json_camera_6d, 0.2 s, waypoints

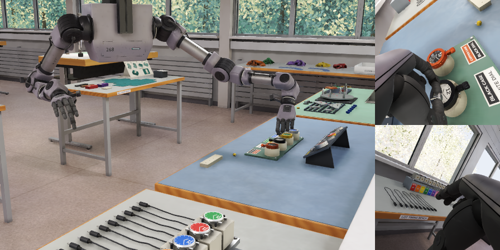R -428 -16 1579, 39 88 -27, 22 -38 -90, 96, tips 15 -12 123, 26 105 124, 5 106 125, -16 106 122, -40 102 103. L 414 45 1860, 0 97 25, 35 -23 91, 1, tips 15 -34 108, 22 -56 109, 5 -44 66, -12 -42 59, -28 -39 53. Base. Camera 563, 1 -97 -24
{"right": {"position": [-0.428, -0.016, 1.579], "rotation": [0.894, -0.286, 0.345, 0.225, -0.379, -0.898], "gripper": 0.096, "thumb": [0.015, -0.012, 0.123], "index": [0.026, 0.105, 0.124], "middle": [0.005, 0.106, 0.125], "ring": [-0.016, 0.106, 0.122], "little": [-0.040, 0.102, 0.103]}, "left": {"position": [0.414, 0.045, 1.860], "rotation": [-0.939, -0.089, 0.333, 0.345, -0.229, 0.910], "gripper": 0.001, "thumb": [0.015, -0.034, 0.108], "index": [0.022, -0.056, 0.109], "middle": [0.005, -0.044, 0.066], "ring": [-0.012, -0.042, 0.059], "little": [-0.028, -0.039, 0.053]}, "base": [0.000, 0.000, 0.000]}

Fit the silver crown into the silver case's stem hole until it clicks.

{"right": {"position": [-0.428, -0.016, 1.579], "rotation": [0.894, -0.287, 0.345, 0.224, -0.380, -0.897], "gripper": 0.096, "thumb": [0.015, -0.012, 0.123], "index": [0.026, 0.105, 0.124], "middle": [0.005, 0.106, 0.125], "ring": [-0.016, 0.106, 0.122], "little": [-0.040, 0.102, 0.103]}, "left": {"position": [0.414, 0.045, 1.860], "rotation": [-0.943, -0.085, 0.322, 0.333, -0.230, 0.915], "gripper": 0.000, "thumb": [0.016, -0.037, 0.107], "index": [0.022, -0.052, 0.108], "middle": [0.005, -0.044, 0.066], "ring": [-0.012, -0.043, 0.057], "little": [-0.027, -0.040, 0.051]}, "base": [-0.007, 0.072, 0.126]}
